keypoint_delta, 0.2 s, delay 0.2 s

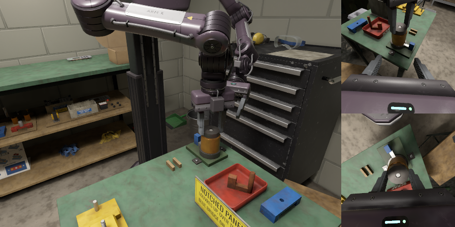R 107 319 528, 0 100 -1, 98 0 18, 50. L 177 321 644, -43 55 -72, -86 0 52, 78. Base. Camera 1197, -2 44 90, 100 4 0

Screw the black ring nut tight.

R500500499488499530512499471 L500500500
